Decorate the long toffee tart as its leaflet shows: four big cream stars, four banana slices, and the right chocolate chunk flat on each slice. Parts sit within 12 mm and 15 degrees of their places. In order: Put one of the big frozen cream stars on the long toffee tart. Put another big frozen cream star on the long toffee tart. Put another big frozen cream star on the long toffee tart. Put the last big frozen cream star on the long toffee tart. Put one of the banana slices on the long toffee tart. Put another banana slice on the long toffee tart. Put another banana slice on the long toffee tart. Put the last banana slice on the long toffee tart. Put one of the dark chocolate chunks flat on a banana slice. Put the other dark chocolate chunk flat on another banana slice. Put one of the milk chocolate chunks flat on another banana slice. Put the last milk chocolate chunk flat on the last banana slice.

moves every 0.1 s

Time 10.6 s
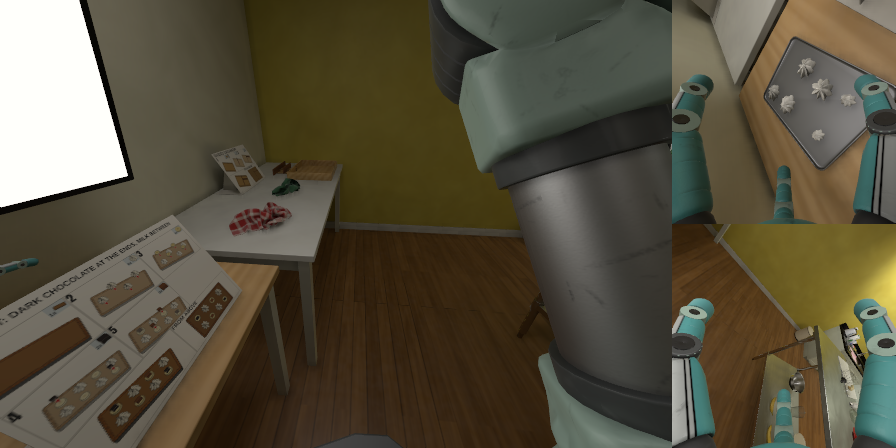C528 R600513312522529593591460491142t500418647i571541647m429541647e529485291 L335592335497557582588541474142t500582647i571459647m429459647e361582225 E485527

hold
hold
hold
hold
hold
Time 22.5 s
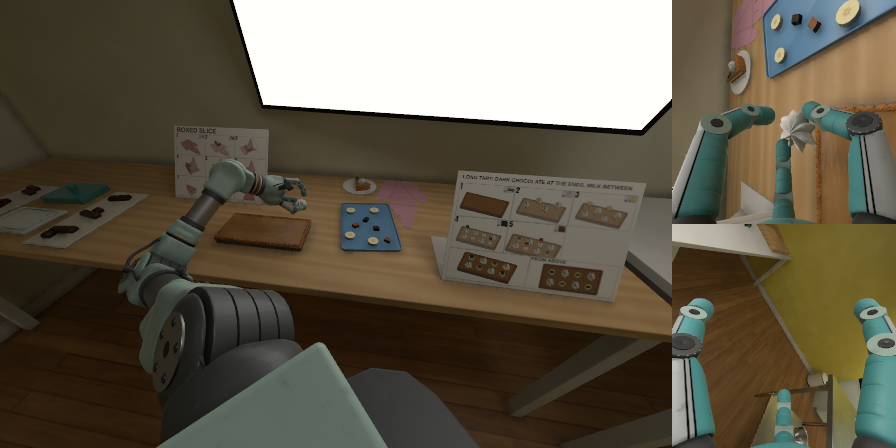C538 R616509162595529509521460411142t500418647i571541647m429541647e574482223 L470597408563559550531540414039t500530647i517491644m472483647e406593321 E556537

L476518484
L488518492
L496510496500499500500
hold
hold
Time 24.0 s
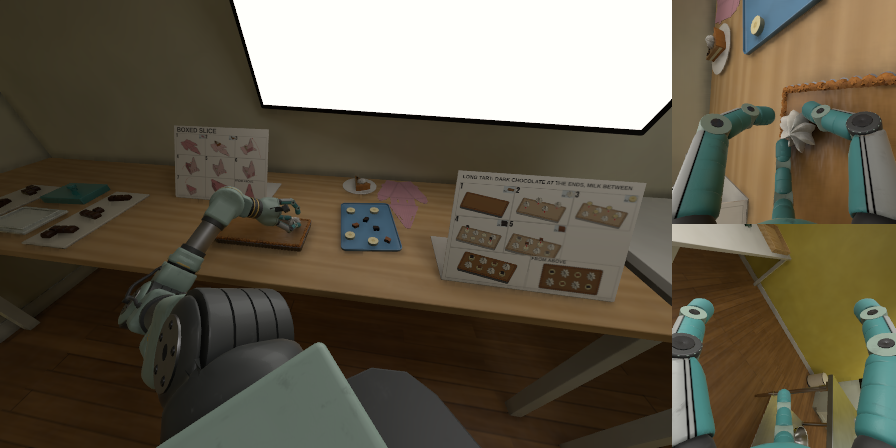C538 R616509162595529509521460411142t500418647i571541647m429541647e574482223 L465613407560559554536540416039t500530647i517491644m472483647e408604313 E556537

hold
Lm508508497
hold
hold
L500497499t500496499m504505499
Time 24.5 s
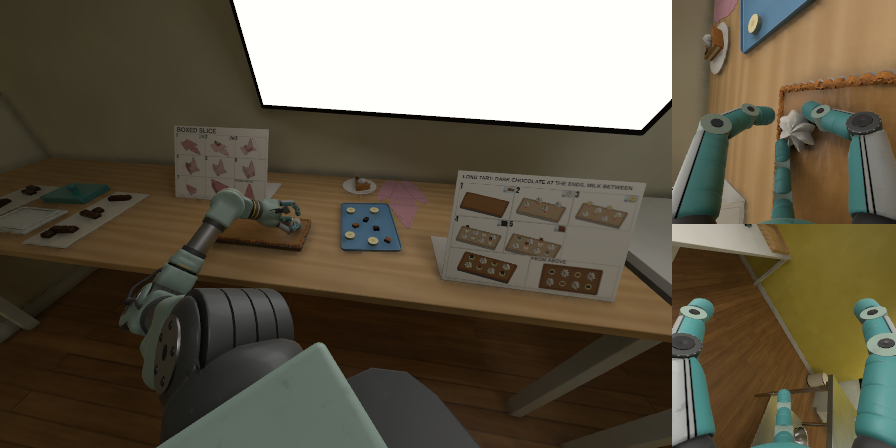C538 R616509162595529509521460411142t500418647i571541647m429541647e574482223 L465615406560559554536540416039t500529647i517491644m472482647e409604313 E556537

L500495499t500501500m500501500
L500493499t500502500i501499500m498500500
L499489498t500503500i503498500m497499500
L499482498t500503500i504498501m497499500
L501474499t500507499i512493501m494497499
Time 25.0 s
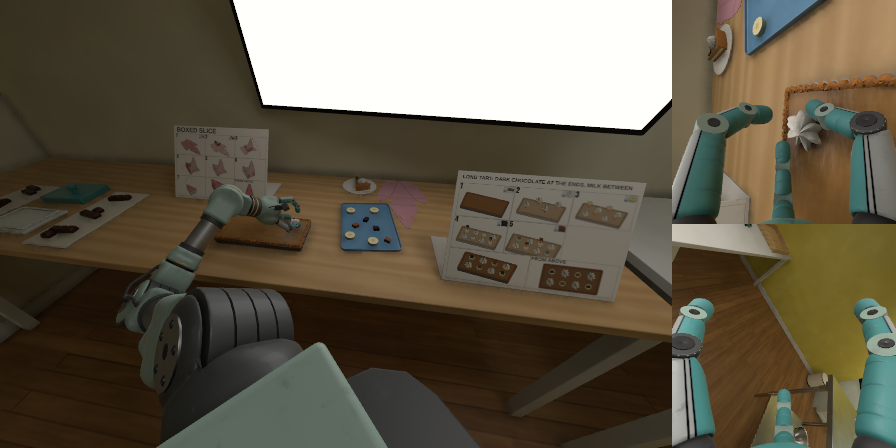C538 R616509162595529509521460411142t500418647i571541647m429541647e574482223 L465612406560559554536540416045t500533647i519489644m469481647e408603313 E556537

L508468504501499500500t500505500i512493502m496499500
L517467510501498500500t500503500i510494502m499501500
L532476520501494500500m501502500
L546488528501490499500i503498501e519487537
L556499534501486499500i502499500e526489541
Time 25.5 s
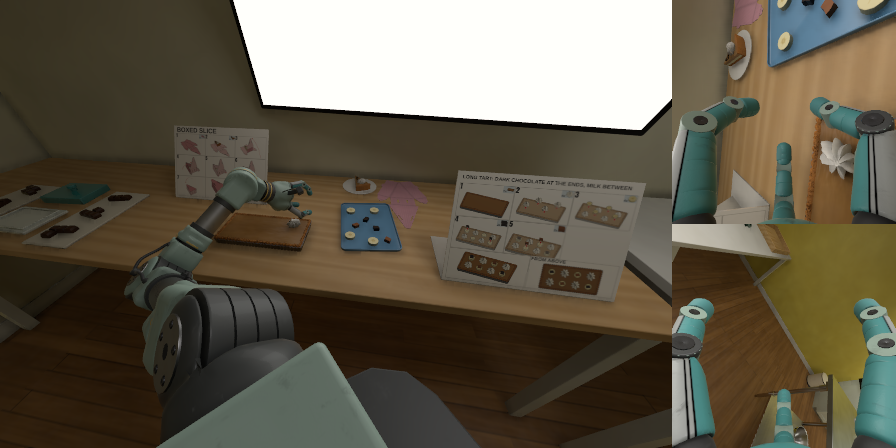C538 R616509162595529509521460411142t500418647i571541647m429541647e574482223 L476602414556559558542540419060t500538647i532482647m466481647e409595323 E556537

L561502536501483499500e531486545
L562503537501483499500
L559502535502485499500
L541501525502490500500
hold
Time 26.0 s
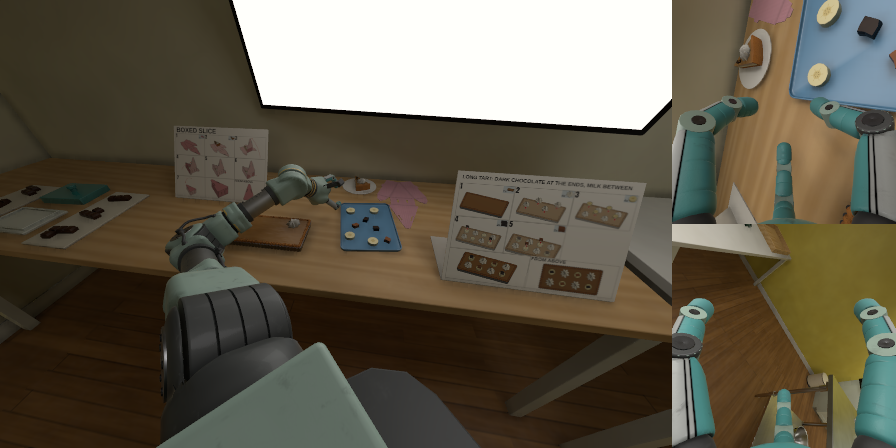C538 R616509162595529509521460411142t500418647i571541647m429541647e574482223 L498604428543558569558541429060t500538647i533481646m467481647e421587340 E556537

L506498503501498500500
hold
hold
hold
L500499499 B501502497
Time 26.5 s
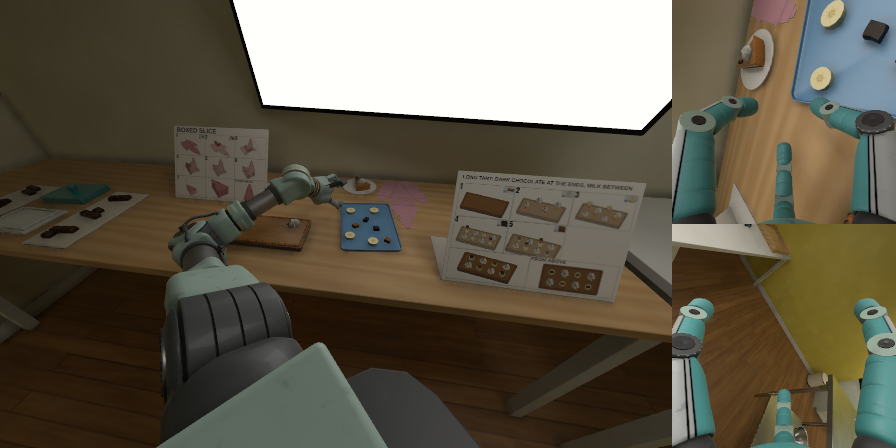C538 R616509162595529509521460411142t500418647i571541647m429541647e574482223 L499604429543557570559541430060t500538647i533481646m467481647e423586342 E556537

B503506489
B506513476
B509521463
B512528452
B515533443
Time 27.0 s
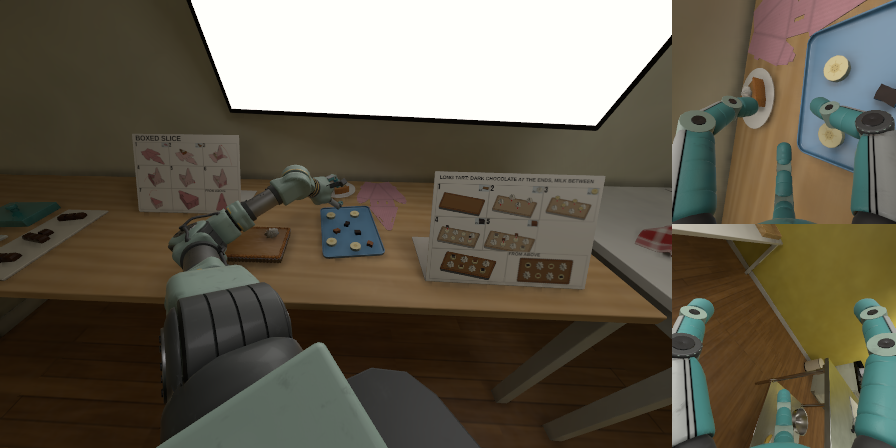C538 R616509162595529509521460411142t500418647i571541647m429541647e575482224 L499604429543557570559541430060t500538647i533481646m467481647e421586339 E556537

B518536435
B519540428
B520542424
B521543422
B522543423
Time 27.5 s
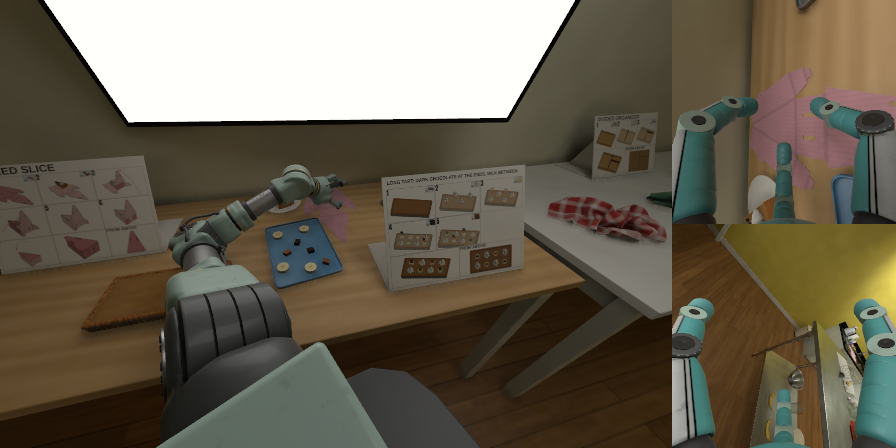C538 R616509162595529509521460411142t500418647i571541647m429541647e574482223 L499604429543557570559541430060t500538647i533481646m467481647e423586342 E556537

B521542425
B519539430
B517535436
B514530445
B511524456
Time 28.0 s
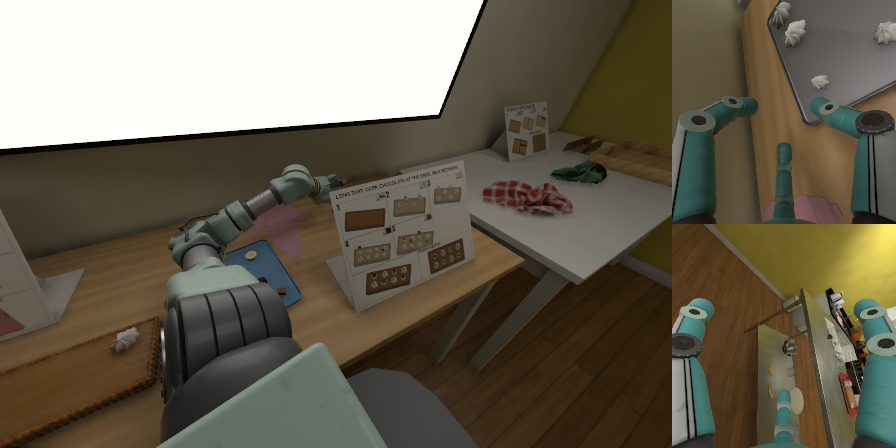C538 R616509161595529509521460411142t500418647i571541647m429541647e574482221 L499604428543558570559541430060t500538647i533481646m467481647e423586341 E556537

B508518468
B505511480
B502505492
hold
hold
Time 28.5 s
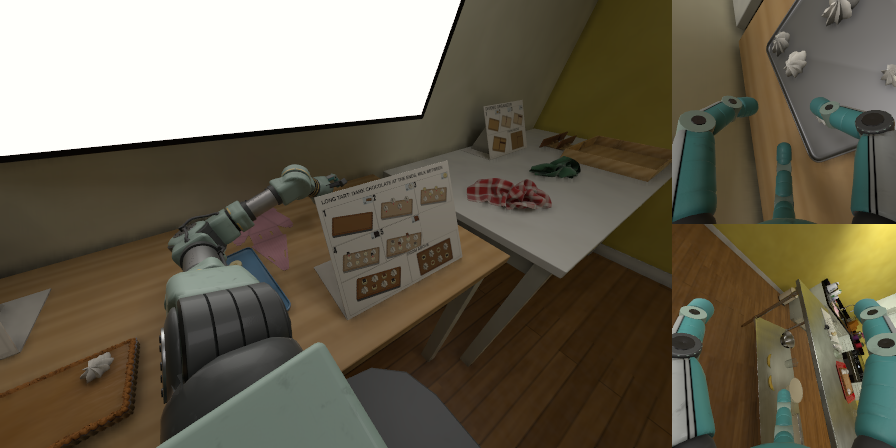C538 R616509161595529509521461411142t500418647i571541647m429541647e574482222 L499604428543557570559541430060t500538647i533481646m467481647e423586342 E556537

hold
hold
hold
hold
hold
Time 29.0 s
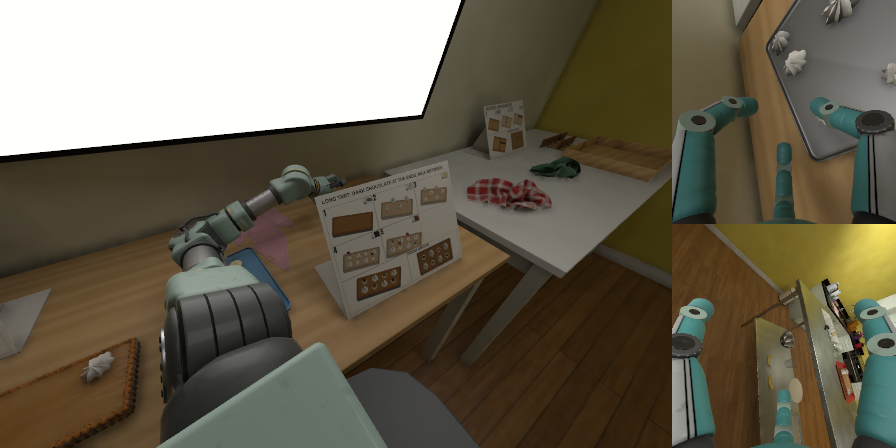C538 R616509162595529509521460411142t500418647i571541647m429541647e574482223 L499604429543557570559541430060t500538647i533481646m467481647e423586342 E556537

hold
hold
hold
L508499499503499498500t500502500i502499500m498499500
L517499500505497497500
L524500505505492497500
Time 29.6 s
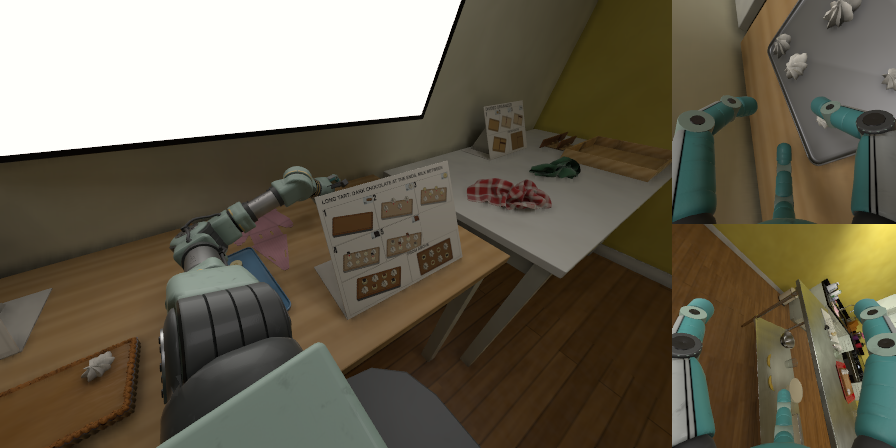C538 R616509162595529509521460411142t500418647i571541647m429541647e574482223 L501604429543555572560542432063t500540647i534481646m465480647e424587342 E556537

L526499512503487498500
L525498517500485499500
L522497519497485501500e537486527
L517496517496488502500e534490522
Le523493514
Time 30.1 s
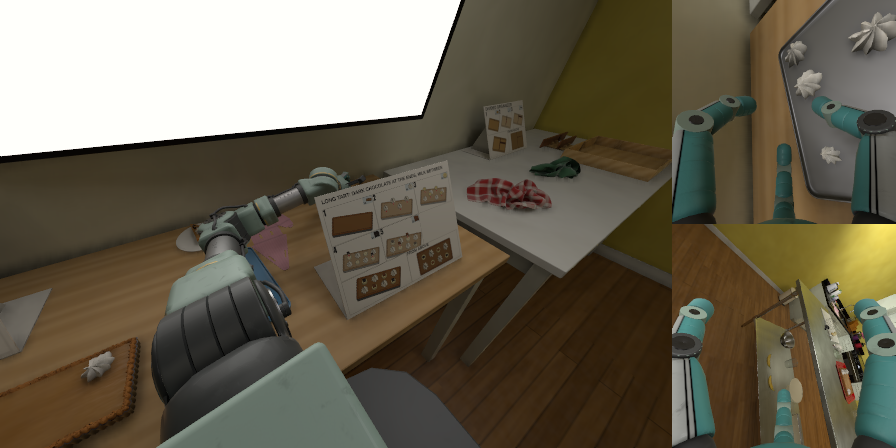C538 R616509162595529509521460411142t500418647i571541647m429541647e574482223 L511605436529555578572541444064t500540647i535480646m465480647e436584351 E556537

L504497504
L501498500500499500500
hold
hold
L508503508
